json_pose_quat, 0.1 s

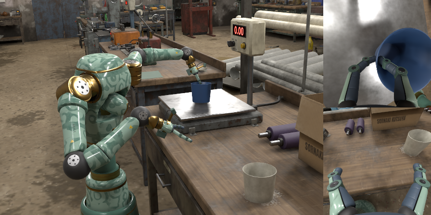R 407 -37 152, 69 56 -46, 63 -78 0, 83, tips 0 -61 89, 0 61 90. L 170 590 153, 47 -3 -88, 39 -89 24, 0, tips 0 6 96, 0 -5 96. Camera 966 -1126 632, -49 82 -30, 86 50 -5
{"right": {"position": [0.407, -0.037, 0.152], "rotation": [0.175, -0.806, -0.283, -0.490], "gripper": 0.083, "thumb": [0.000, -0.061, 0.089], "index": [0.000, 0.061, 0.090]}, "left": {"position": [0.170, 0.590, 0.153], "rotation": [0.074, 0.944, 0.224, 0.233], "gripper": 0.000, "thumb": [0.000, 0.006, 0.096], "index": [0.000, -0.005, 0.096]}}

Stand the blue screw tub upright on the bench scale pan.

{"left": {"position": [0.170, 0.590, 0.152], "gripper": 0.014, "thumb": [0.000, 0.015, 0.096], "index": [0.000, -0.014, 0.096]}}
